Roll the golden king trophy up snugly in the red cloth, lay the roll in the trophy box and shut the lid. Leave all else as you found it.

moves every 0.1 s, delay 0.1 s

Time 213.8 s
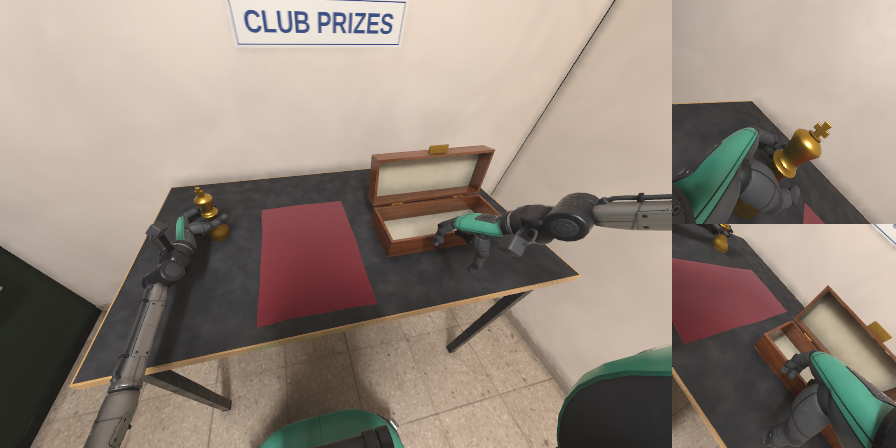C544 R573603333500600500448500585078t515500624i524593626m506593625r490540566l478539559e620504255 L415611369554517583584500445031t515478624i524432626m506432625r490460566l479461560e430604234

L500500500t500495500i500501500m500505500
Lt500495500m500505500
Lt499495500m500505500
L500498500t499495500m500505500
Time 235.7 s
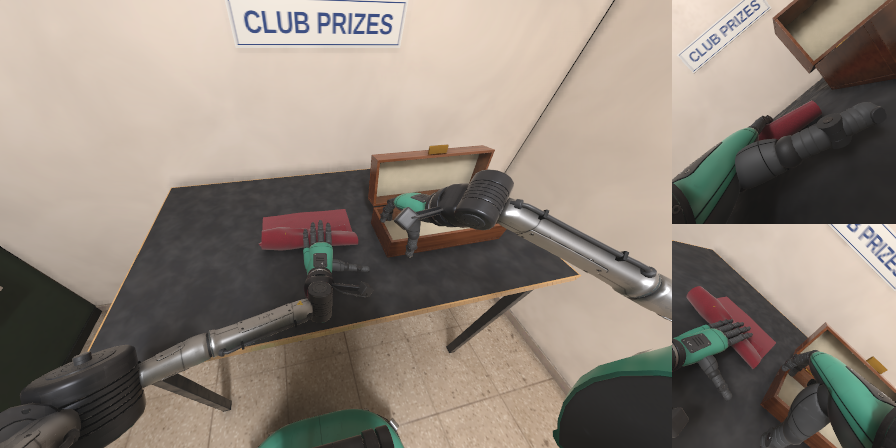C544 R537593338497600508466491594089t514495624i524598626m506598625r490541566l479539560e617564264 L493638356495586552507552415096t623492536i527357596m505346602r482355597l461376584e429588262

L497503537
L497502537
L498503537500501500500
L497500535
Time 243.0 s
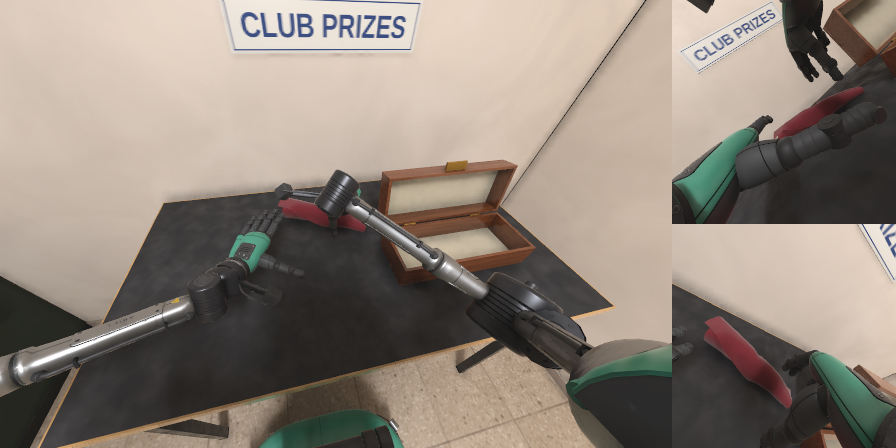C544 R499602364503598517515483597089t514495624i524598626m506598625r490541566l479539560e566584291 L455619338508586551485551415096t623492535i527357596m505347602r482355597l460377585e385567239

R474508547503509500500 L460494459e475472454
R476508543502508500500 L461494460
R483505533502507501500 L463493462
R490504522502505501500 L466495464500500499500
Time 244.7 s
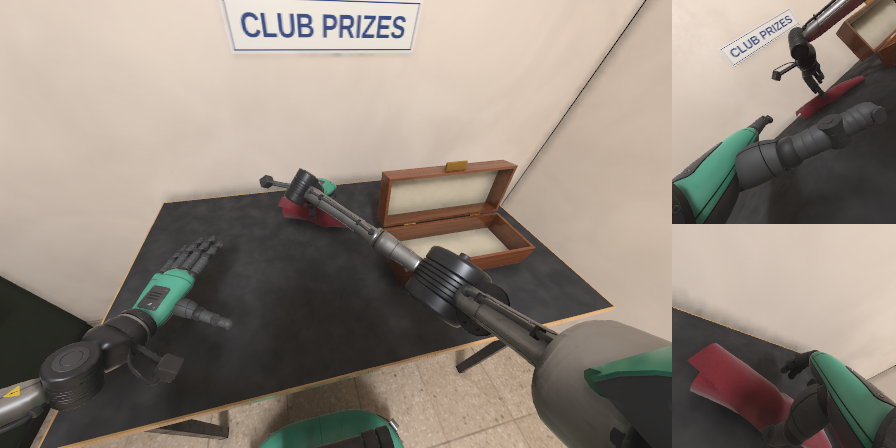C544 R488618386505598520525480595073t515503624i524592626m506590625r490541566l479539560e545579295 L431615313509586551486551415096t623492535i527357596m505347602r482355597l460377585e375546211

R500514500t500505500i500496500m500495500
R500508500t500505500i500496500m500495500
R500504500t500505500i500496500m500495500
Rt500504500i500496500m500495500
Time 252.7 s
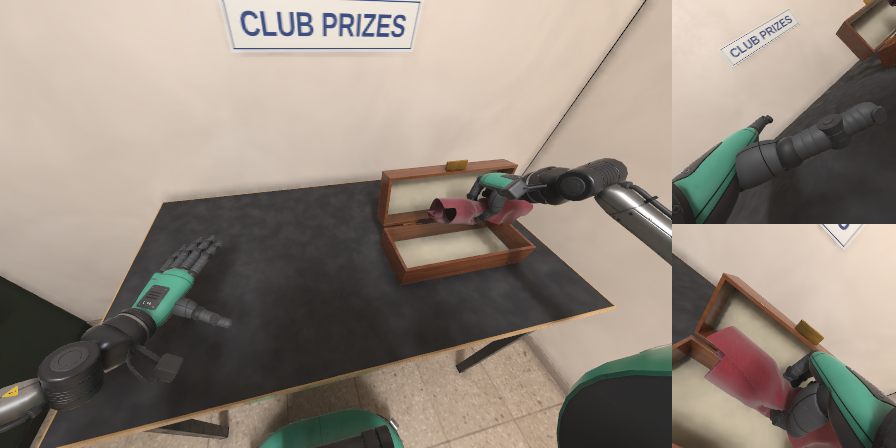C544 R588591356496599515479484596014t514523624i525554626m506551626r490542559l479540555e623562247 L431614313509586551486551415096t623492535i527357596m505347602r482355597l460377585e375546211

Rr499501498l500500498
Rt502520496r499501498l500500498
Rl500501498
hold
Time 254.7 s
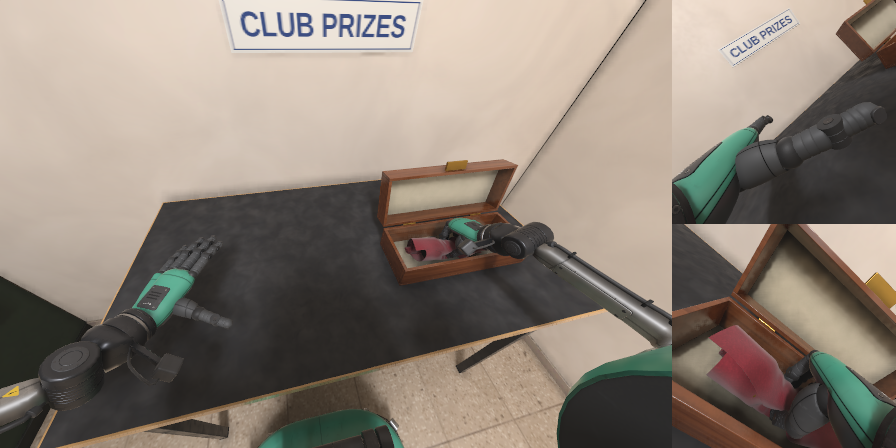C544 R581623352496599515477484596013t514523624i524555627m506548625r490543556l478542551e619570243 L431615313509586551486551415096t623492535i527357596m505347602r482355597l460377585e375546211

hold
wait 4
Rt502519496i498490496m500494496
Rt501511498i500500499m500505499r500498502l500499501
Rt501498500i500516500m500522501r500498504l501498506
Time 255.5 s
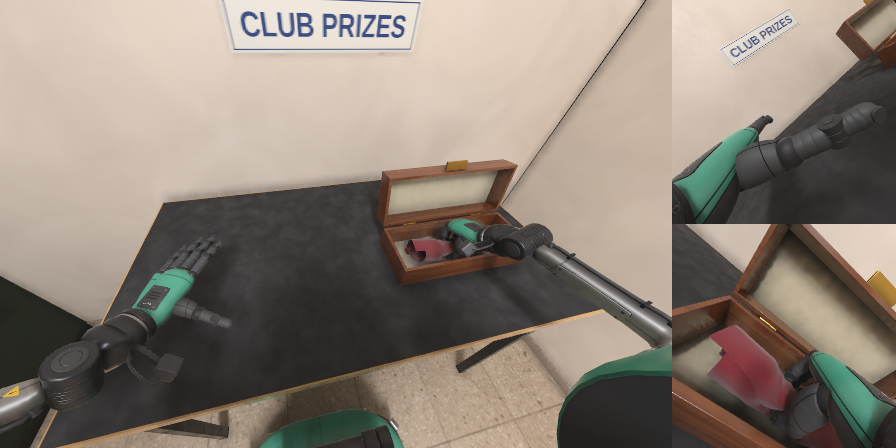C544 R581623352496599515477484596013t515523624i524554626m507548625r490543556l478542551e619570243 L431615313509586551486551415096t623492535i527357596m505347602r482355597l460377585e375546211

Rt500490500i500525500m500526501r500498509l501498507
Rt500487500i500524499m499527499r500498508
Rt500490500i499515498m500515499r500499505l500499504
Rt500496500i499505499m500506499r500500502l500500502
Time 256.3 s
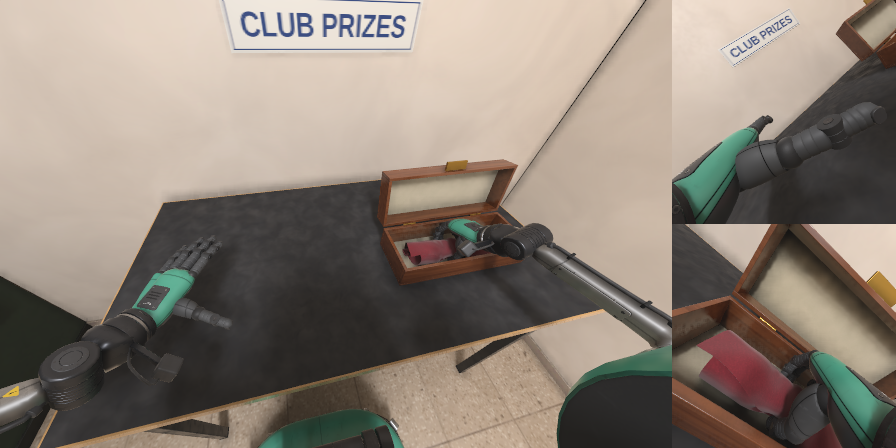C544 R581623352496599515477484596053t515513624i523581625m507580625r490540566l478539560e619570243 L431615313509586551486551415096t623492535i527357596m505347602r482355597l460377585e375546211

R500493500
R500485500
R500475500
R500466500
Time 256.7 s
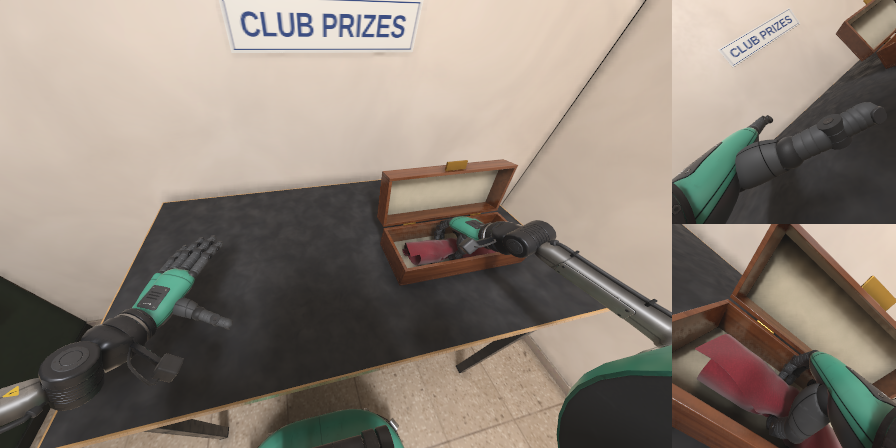C544 R581619352496599515478484596052t515513624i523580625m507580625r490540566l478539560e620568243 L431615313509586551486551415096t623492535i527357596m505347602r482355597l460377585e375546211

R500461501
R500457504499500500500
R501452509498500500500
R502449513497500499500e509470522
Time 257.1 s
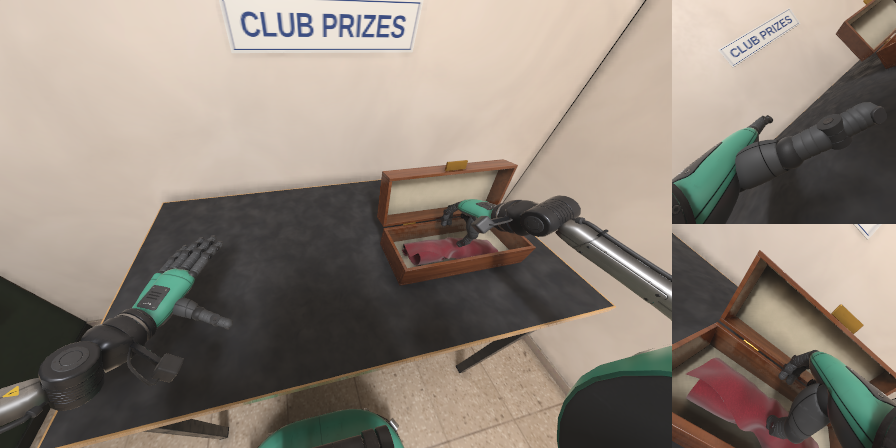C544 R581602354496599515478485596052t515513624i523580625m507580625r490540566l478539560e622563247 L431614313509586551486551415096t623492535i527357596m505347602r482355597l460377585e375546211

R502447516497500499500e509461526
R502445518497500499500
R502444519496500499500
R502447520496500499500
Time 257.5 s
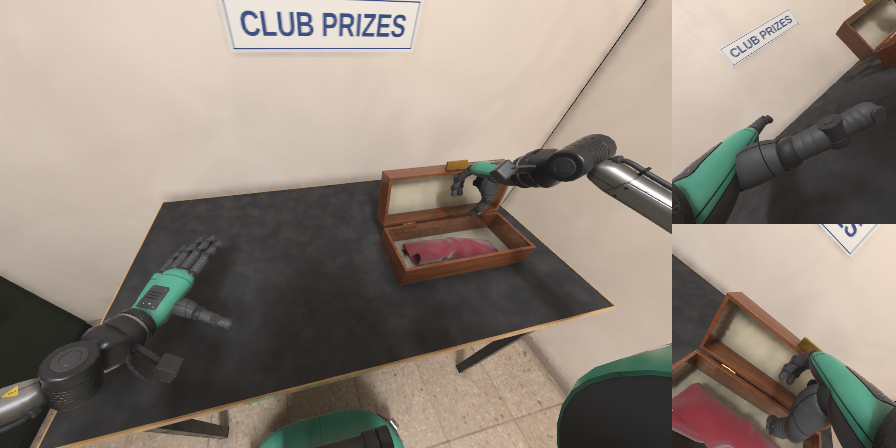C544 R582579360497599510477489597052t515513624i523580625m507580625r490540566l478539560e625542258 L431614313509586551486551415096t623492535i527357596m505347602r482355597l460377585e375546210

R501456524
R498468530498500500500
R493483537
R490494540
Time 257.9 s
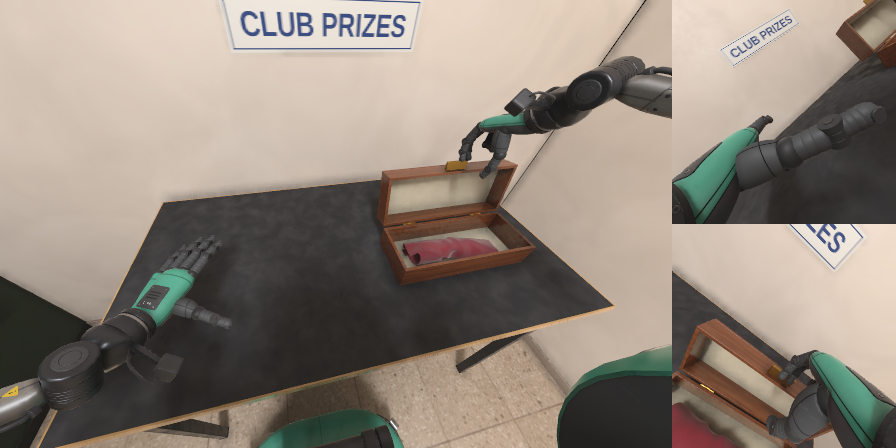C544 R581562371498600506477494597052t515513624i523580625m507580625r490540566l478539560e618512268 L431614313509586551486552415096t623492535i527357596m505347602r482355597l460377585e375546211

R492501533
R495502521
R498501509
hold
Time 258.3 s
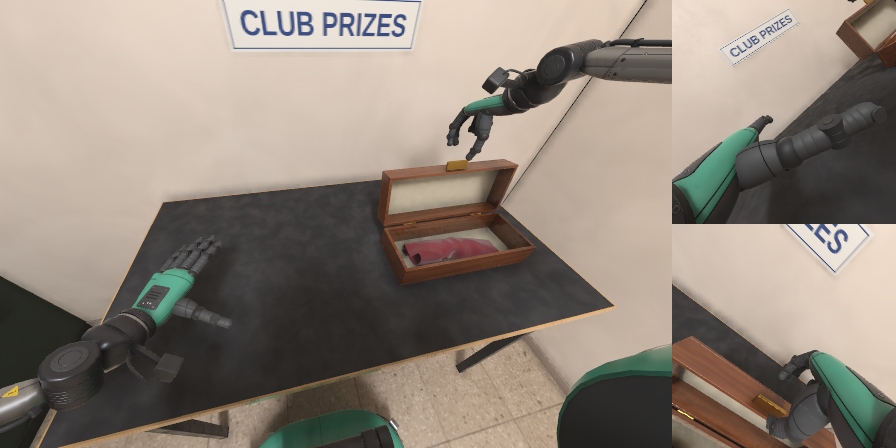C545 R578562383498600506477494597052t515513624i523580625m507580625r490540566l478539560e611507276 L431614313509586551486551415096t623492535i527357596m505347602r482355597l460377585e375546210

hold
hold
R501503500t500504500i500496500m500497500 L500500500
R501505499t500509500i500491500m500491500
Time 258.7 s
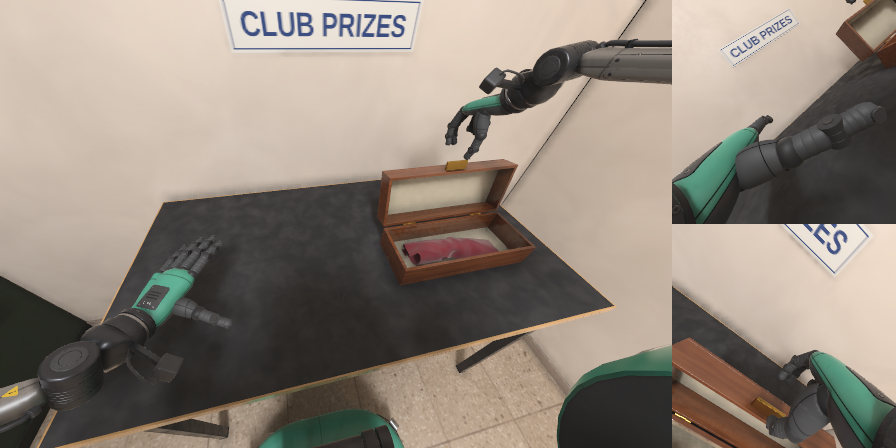C544 R578562383498600507477493597052t515513624i523580625m507580625r490540566l478539560e611507277 L431614313509586551486551415096t623492535i527357596m505347602r482355597l460377585e375546211

R500509498t500512500i500488500m500488500
R500512497t500511500i500488500m500489500
R500515496500499500500t500500499i500499500m499500500
R500515497t501505499i500498500m500498500r500500499l501500499
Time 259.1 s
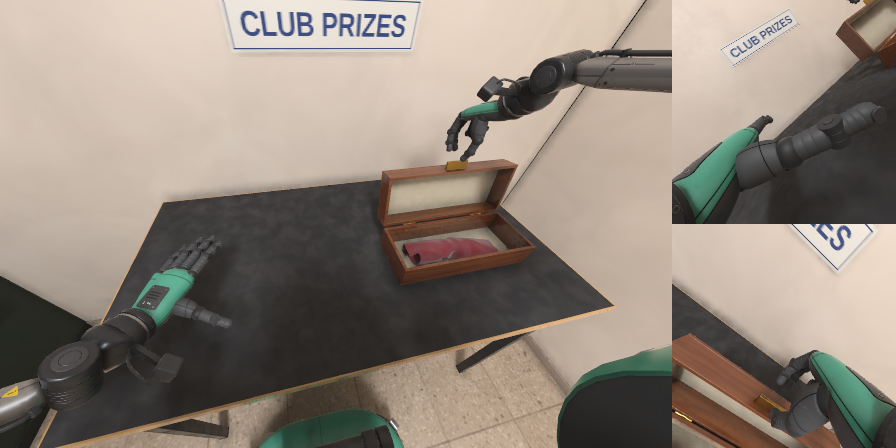C544 R578566382498600506477493597027t515525624i524567625m507568625r490540566l478539560e612509276 L431614313509586551486551415096t623492535i527357596m505347602r482355597l460377585e375546211

R500514497t500503500i500497500m500496500r499500500l501500500
R499512497t500502500m500496500
R500508496t500502500m500497500r500500501
R502503495501500501500t500503499i500498499r501500500
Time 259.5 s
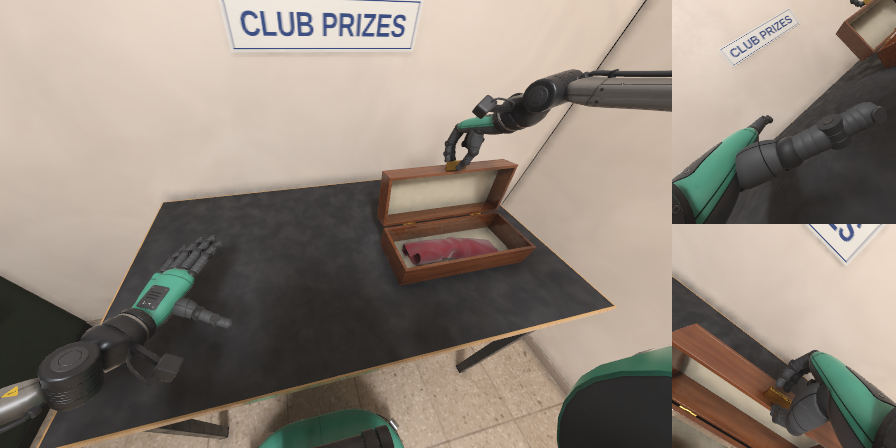C544 R578572381498600507476493597023t515527624i524565625m506566625r490540566l479539560e613510276 L431614313509586551486551415096t623492535i527357596m505347602r482355597l460377585e375546211

R504499489504500503500t500500501i501500500
R505497483505500504500t500501500i500499500m500499500
R507497478506500505500t500505499i499496499m500497499r499501498l500500498
R507498476507499505500t501511497i499493498m500494498r499500497l500500497
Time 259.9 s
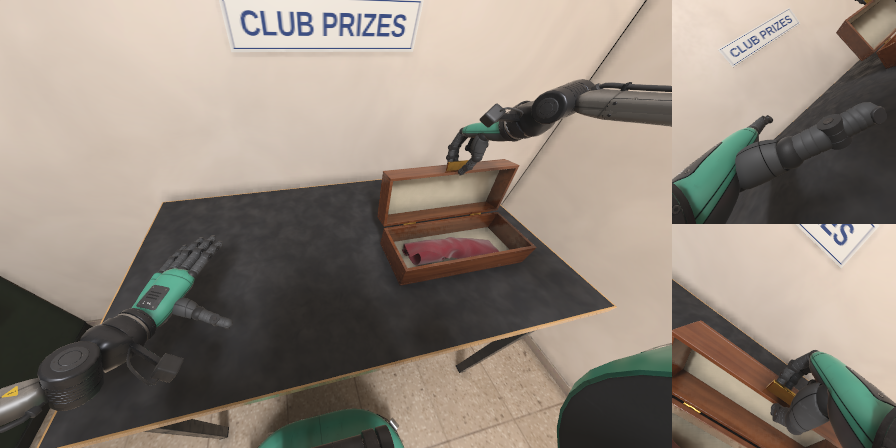C545 R580572376494599512477487596021t515529624i524565625m506565625r491540566l479539560e620517267 L431614313509586551486551415096t623492535i527357596m505347602r482355597l460377585e375546210

R505500475508498506500t500500501i499500500m500500501r500500501l500500501e521581467
R503501475509498506500i500503501m500502501r500500502l500500502e508597469
R506503474509499507500t499494502l500500502e496587468
R509506472510499506500e489570464
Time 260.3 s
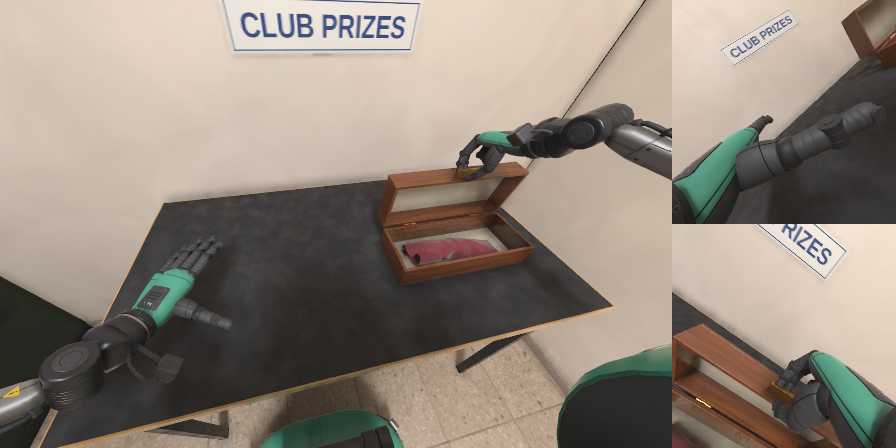C544 R581572367485596525477472593019t515531624i523565625m507564625r490540566l479539560e624553253 L431615313509586551486551415096t623492535i527357596m505347602r482355597l460377585e374546211

R510509468512498507500i501500500e482563456
R511514464514497508500e474559449
R512518463516495509500e468551446
R511521465516495508500i500499500
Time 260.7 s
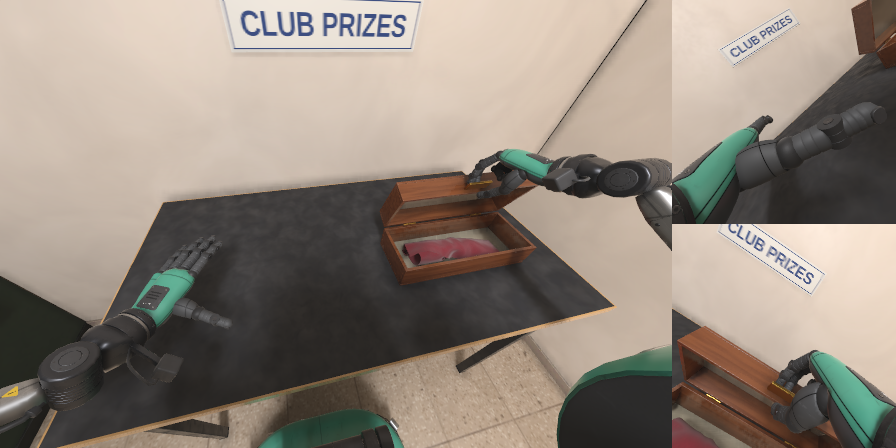C544 R585576354474587541478453585021t515530625i524565626m507565625r490540566l479539560e614578233 L431614313509586551486551415096t623492535i527357596m505347602r482355597l460377585e375546211

R510525467515494507500
R509528470515494506500
R509532473514494506500
R508533476514494504500
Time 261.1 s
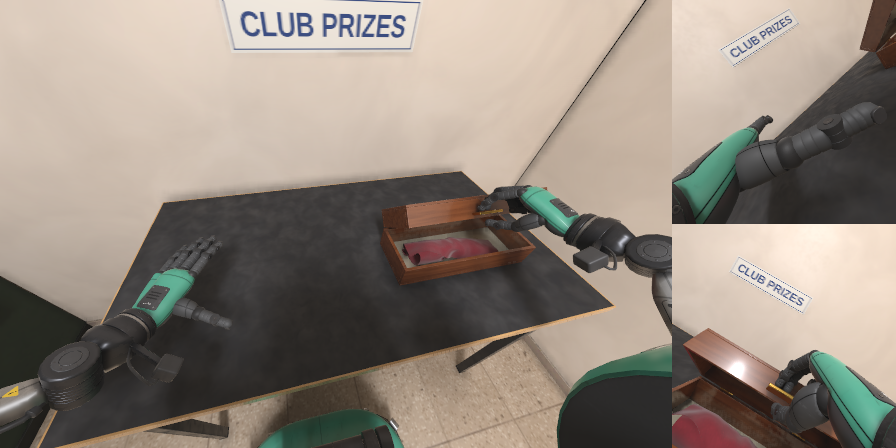C544 R588586341462573557477433570020t515530625i524564626m506564625r490540566l479539560e597592218 L431614313509586551486551415096t623492535i527357596m505347602r482355597l460377585e375546211

R507533480513494503500
R506532484512495502500
R504527488510496501500
R503523492507497500500m500502501e489504500
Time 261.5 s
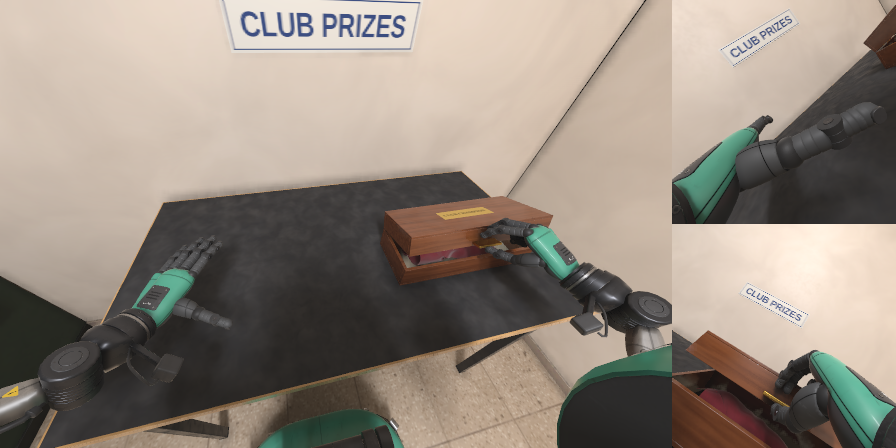C544 R590598333455559567476420555021t515528625i524564626m506563625r490540566l479539560e582599216 L431614313509586551486551415096t623492535i527357596m505347602r482355597l460377585e375546211

R502519494505498499500e497500498
R502518495504499498500t500502499e501498496
R502517496503500498500e502499497
R502514497503500499500t501502499e502499498
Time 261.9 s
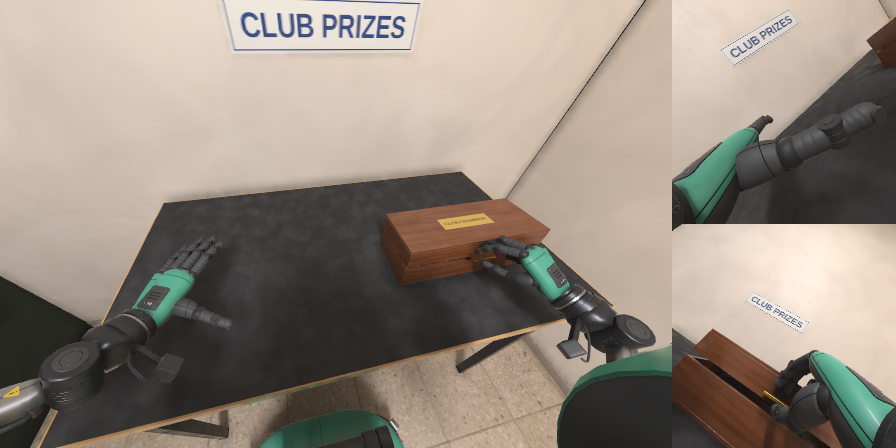C544 R591606330454554570473416547021t515528625i524564626m506564625r490540566l479539560e581600215 L431615313509586551486551415096t623492535i527357596m505347602r482355597l460377585e375546211

R501510499502500499500t501503499
R501507500t500501500
hold
Rt500499501
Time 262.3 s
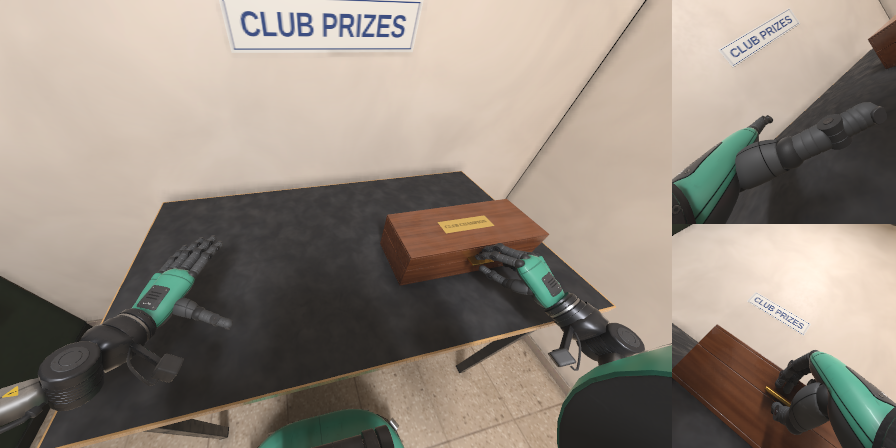C544 R591610330455553572472415545020t515530624i524564626m506565625r490540566l479539560e581600215 L431614313509586551486551415096t623492535i527357596m505347602r482355597l460377585e375546211

R500500500
Rm499501500
R500500499t500497500i500503500m499504500
R501500496t500491500i500508500m499511500e502497496
R503499491t500486500i500514500m500516500e505495492
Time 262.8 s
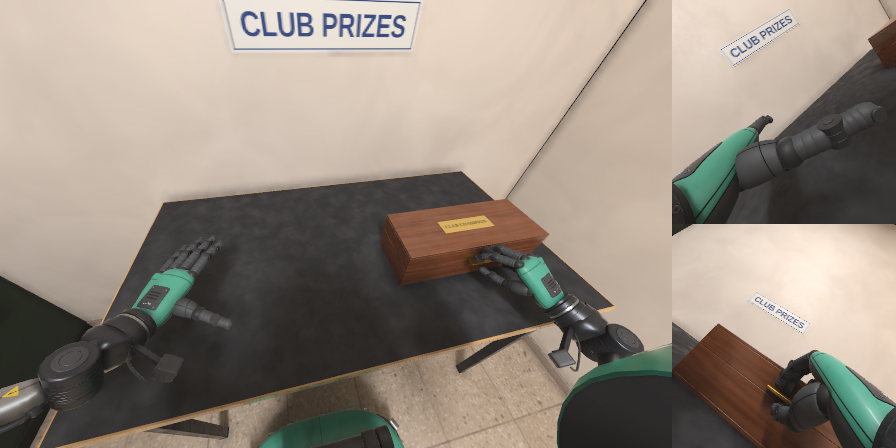C544 R591610329455553572472415546027t515526625i524567626m506569625r490540566l479539560e581599214 L431614313509586551486551415096t623492535i527357596m505347602r482355597l460377585e375546211

R505495486499499499500t500483500i500517500m501516500e506493487
R508488484497500498500m501510500e508491485
R513474489494500496500e518484485
R516462494490500494500m500501500
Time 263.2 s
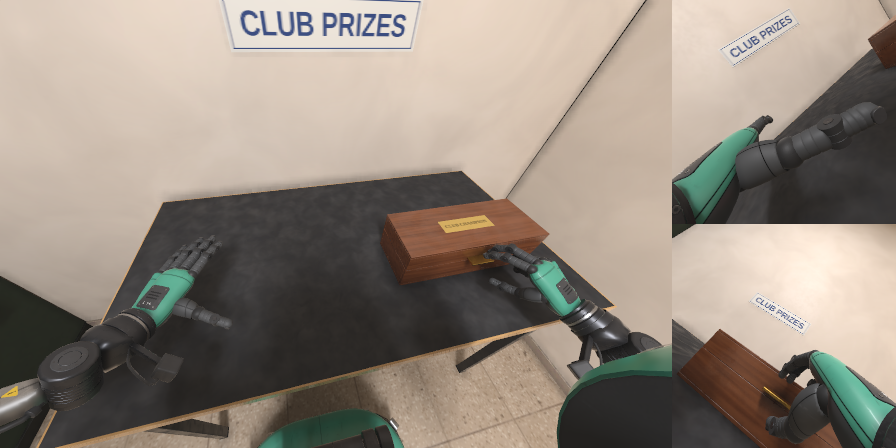C544 R595604323457558569470419549059t515510625i524584626m506584626r490540566l479539560e585595208 L431614313509586551486551415096t623492535i527357596m505347602r482355597l460377585e375546211

R518454499488500493500
R517455502488500493500
R512464503491500494500
R507476502494500496500e522480500
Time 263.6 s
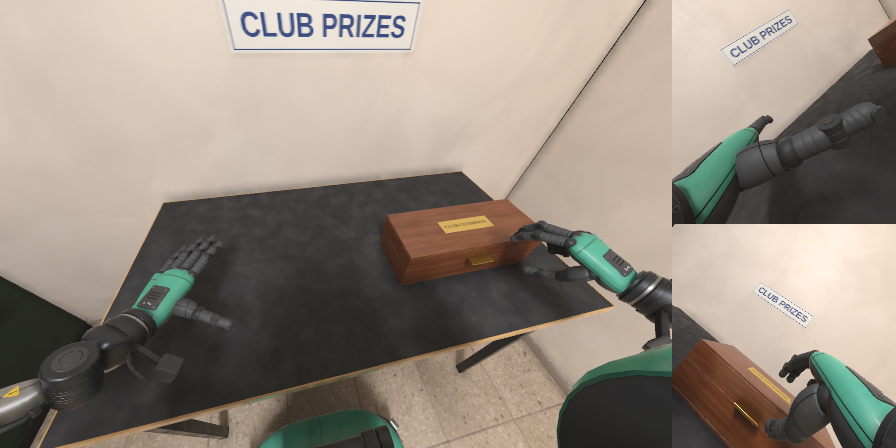C544 R602588323463572558462431562060t515509625i524584626m506585626r490540566l479539560e600583206 L431614313509586551486551415096t623492535i527357596m505347602r482355597l460377585e375546211

R504488501
hold
hold
hold
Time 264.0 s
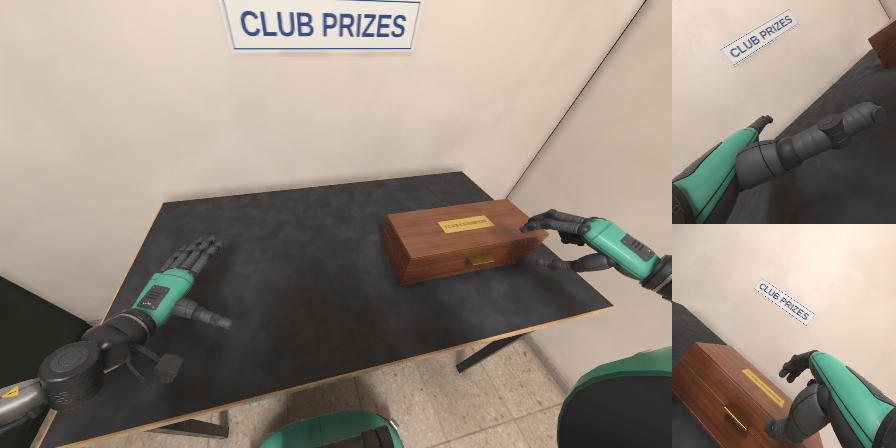C544 R603585323464574557461433563060t515509625i524584626m506585626r490540566l479539560e603580206 L431614313509586551486551415096t623492535i527357596m505347602r482355597l460377585e375546211

hold
hold
hold
hold
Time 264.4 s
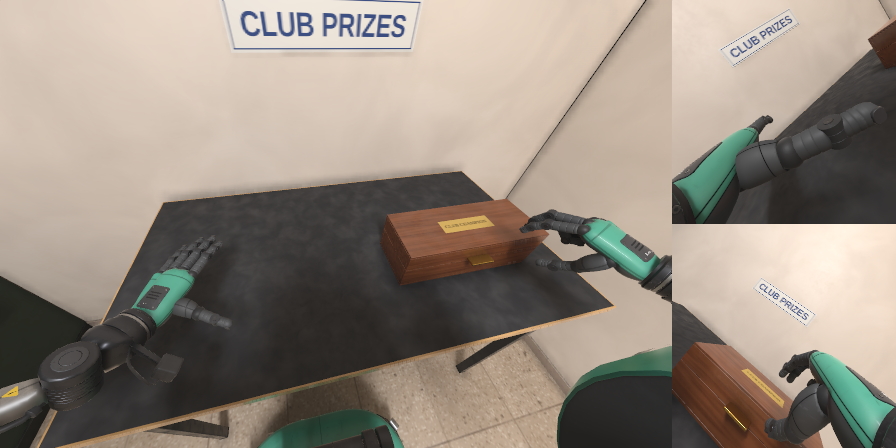C544 R603585323464574557461433563060t515509625i524584626m506585626r490540566l479539560e603580206 L431614313509586551486551415096t623492535i527357596m505347602r482355597l460377585e375546211

hold
hold
hold
hold
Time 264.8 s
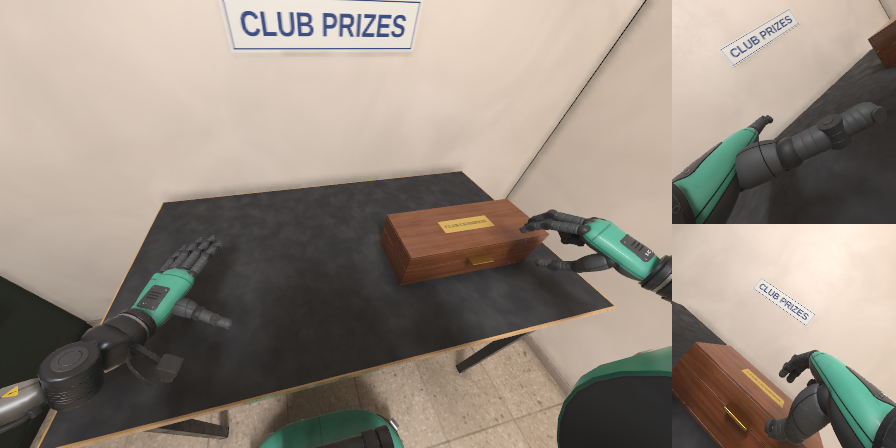C544 R603585323464574557461433563060t515509625i524584626m506585626r490540566l479539560e603580206 L431614313509586551486551415096t623492535i527357596m505347602r482355597l460377585e375546211

done
